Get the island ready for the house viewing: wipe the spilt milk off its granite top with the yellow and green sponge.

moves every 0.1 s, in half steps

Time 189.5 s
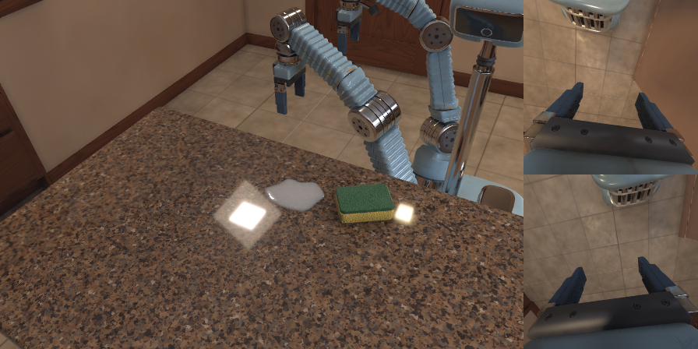C541 R562670610500600500448500415094e626652584 L509671523500600500448500415094e559653476

R502498500 L502498500
R502494500 L502494500
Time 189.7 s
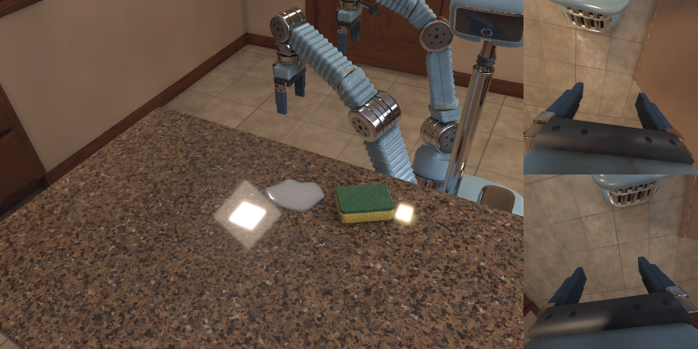C541 R562670610500600500448500415094e626652585 L509671523500600500448500415094e559653476

R502482500e498486500 L502482500e498486500
R502468498e500468500 L502468498e500468500
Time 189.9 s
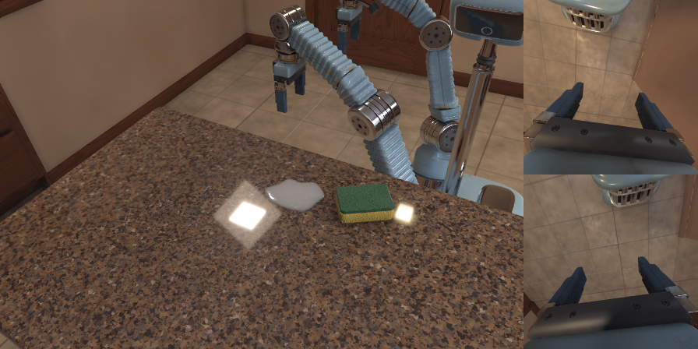C541 R562668610500600500448500415094e626651584 L509668523500600500448500415094e558652476

R502454498e498458500 L502454498e500458502
R502444500e490460500 L502444500e500458510
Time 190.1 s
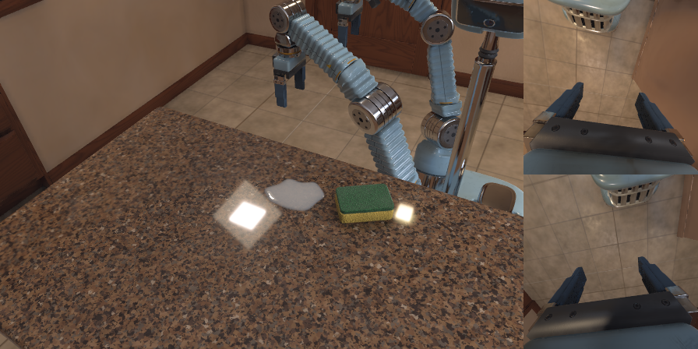C541 R562663610500600500448500415094e626647584 L510663523500600500448500415094e559648476

R500446500e492458500 L500446500e500456508
R500450500e496456499 L500450500e501456504
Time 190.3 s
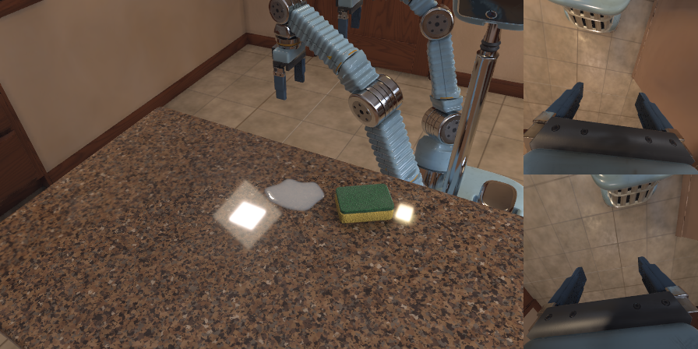C541 R562657610500600500448500415094e625642584 L509658523500600500448500415094e559643477

R502454500e500456498 L502454500e498456500
R502452500e500456500 L502452500e500456500
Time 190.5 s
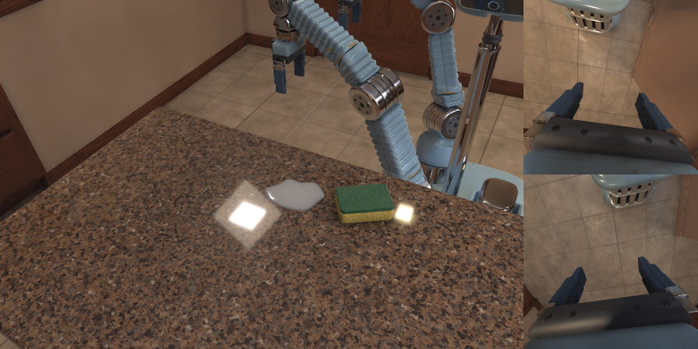C541 R562654610500600500448500415094e625638584 L509654524500600500448500415094e559638477

R502452498e500456500 L502452498e500456500
R502452500e498456500 L502452500e500456502
